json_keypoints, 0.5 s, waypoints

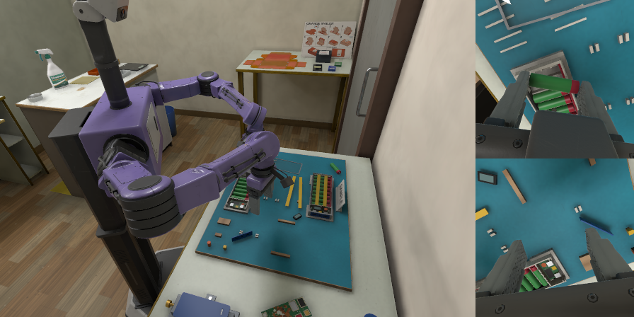R 446 -289 132, 0 0 -100, -70 -71 0, 73. L 490 -32 90, 1 0 -100, 52 -86 0, 61. Base. Camera 292 -845 723, 12 80 -59, 98 -19 -5
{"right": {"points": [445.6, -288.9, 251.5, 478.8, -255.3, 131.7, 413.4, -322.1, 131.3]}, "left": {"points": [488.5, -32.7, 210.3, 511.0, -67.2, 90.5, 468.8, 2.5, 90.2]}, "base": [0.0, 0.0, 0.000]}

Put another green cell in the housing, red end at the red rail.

{"right": {"points": [445.0, -288.5, 252.3, 478.3, -255.0, 132.4, 412.9, -321.8, 132.1]}, "left": {"points": [465.9, -23.4, 190.1, 498.7, -40.4, 70.4, 435.3, -6.2, 69.8]}}
